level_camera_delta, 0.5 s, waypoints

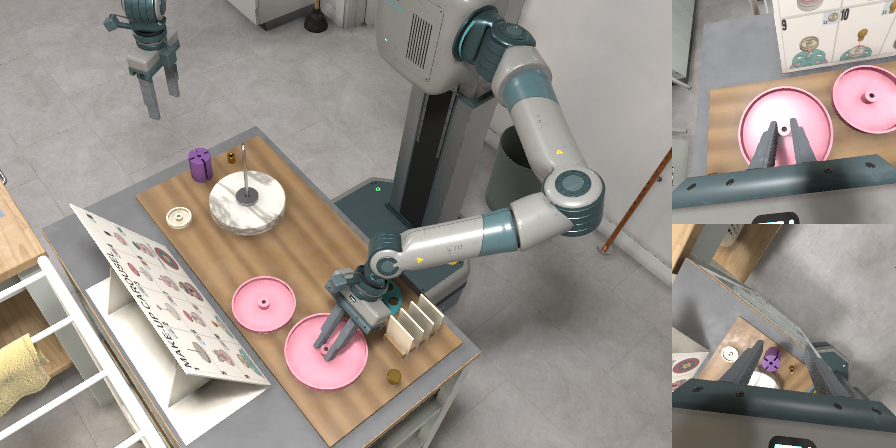R -339 982 1101, 0 100 0, 36 0 93, 75. L 48 1143 568, -39 87 -31, -62 0 78, 23. Base. Camera 1175, 5 79 61, 100 -6 0

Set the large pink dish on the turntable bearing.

R500500500500500500500 L474436549500500500477 B500500500
